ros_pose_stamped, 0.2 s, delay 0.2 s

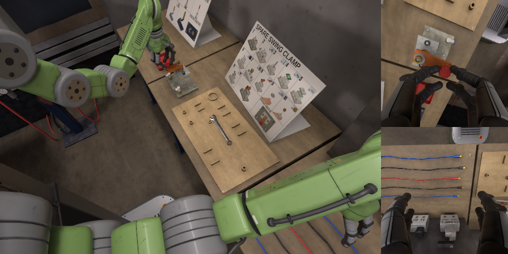R 561 -319 270, 0 0 -100, 0 100 0, 126, tips 18 -74 147, 18 74 147, -18 74 147, -18 -74 147. L 485 488 150, 0 0 -100, -95 -31 0, 18, tips 18 17 146, 18 -16 146, -18 -11 144, -18 11 144. Base. Camera 300 -316 817, 15 53 -83, 88 -46 -14
right_pose: {position: {x: 0.5612, y: -0.3194, z: 0.2696}, orientation: {x: 0.000, y: -1.000, z: 0.000, w: 0.001}}
right_gripper: {position: 0.1261}
right_thumb: {thumb_x: 0.0184, thumb_y: -0.0738, thumb_z: 0.1467}
right_index: {index_x: 0.0184, index_y: 0.0737, index_z: 0.1467}
right_middle: {middle_x: -0.0184, middle_y: 0.0737, middle_z: 0.1467}
right_ring: {ring_x: -0.0184, ring_y: -0.0737, ring_z: 0.1467}
left_pose: {position: {x: 0.4848, y: 0.4880, z: 0.1497}, orientation: {x: 0.810, y: -0.587, z: 0.000, w: 0.001}}
left_gripper: {position: 0.0178}
left_thumb: {thumb_x: 0.0181, thumb_y: 0.0175, thumb_z: 0.1460}
left_index: {index_x: 0.0184, index_y: -0.0163, index_z: 0.1456}
left_middle: {middle_x: -0.0184, middle_y: -0.0106, middle_z: 0.1439}
left_ring: {ring_x: -0.0184, ring_y: 0.0114, ring_z: 0.1437}
base: {forward: 0.0000, left: 0.0000, turn_left: 0.000}

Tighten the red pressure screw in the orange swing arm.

right_pose: {position: {x: 0.5609, y: -0.3194, z: 0.2697}, orientation: {x: 0.000, y: -1.000, z: 0.001, w: 0.001}}
left_pose: {position: {x: 0.5011, y: 0.4849, z: 0.1500}, orientation: {x: 0.432, y: -0.902, z: 0.002, w: -0.001}}
left_gripper: {position: 0.0021}
left_thumb: {thumb_x: 0.0182, thumb_y: 0.0081, thumb_z: 0.1429}
left_index: {index_x: 0.0184, index_y: -0.0047, index_z: 0.1414}
left_middle: {middle_x: -0.0184, middle_y: -0.0047, middle_z: 0.1420}
left_ring: {ring_x: -0.0184, ring_y: 0.0056, ring_z: 0.1417}
base: {forward: 0.0001, left: 0.0001, turn_left: 0.000}
